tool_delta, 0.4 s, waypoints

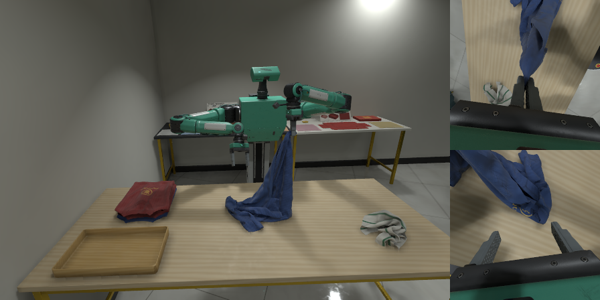R 72 566 1286, 3 89 -46, -86 -21 -47, 88. L 329 349 1152, 2 99 -14, -2 15 99, 4. Base. Camera 797, -1 35 94, 100 3 0

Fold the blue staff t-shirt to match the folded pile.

R499418516494510531500 L500500500500500500501 B500500500
